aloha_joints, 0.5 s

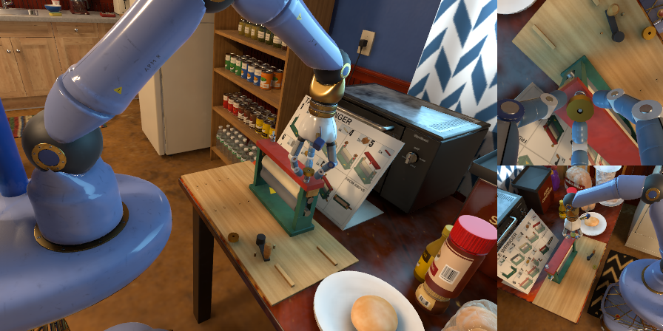R joints 24 36 28 91 -19 58 -102, 563 -35 220, 0 0 -100, -37 93 0, 33, tips 0 -25 146, 21 12 147, -22 12 147. Torso joints 557. Base. Camera 101 -522 606, 44 74 -51, 88 -46 9
[0.413, 0.624, 0.494, 1.583, -0.335, 1.017, -1.772, 0.23, 0.000, -0.025, 0.146, 0.021, 0.012, 0.147, -0.022, 0.012, 0.147, 0.557, 0.000, 0.000, 0.000]

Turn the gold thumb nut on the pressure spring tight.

[0.575, 0.694, 0.744, 1.582, -0.520, 1.068, -2.776, 0.23, 0.000, -0.024, 0.146, 0.020, 0.011, 0.147, -0.020, 0.012, 0.147, 0.557, 0.000, 0.000, 0.000]
